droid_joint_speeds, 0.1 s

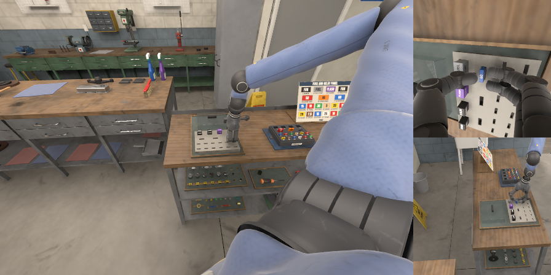R joints -23 116 4 125 -56 -7 -13, 584 -582 46, 21 -14 -97, -81 52 -26, 16, tips 0 -20 159, 15 18 160, -15 18 160. Torso joints 646. Base. Head -37 40. Camera 122 -60 611, 61 -46 -65, -61 -80 0

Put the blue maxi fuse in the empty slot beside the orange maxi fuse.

[-0.02, -0.01, 0.00, 0.01, 0.01, -0.02, 0.00, 0.90, 0.000, 0.000, 0.000, 0.000, 0.000, 0.000, 0.000, 0.000, 0.000, 0.000, 0.000, 0.000, 0.00, 0.00, 0.00]
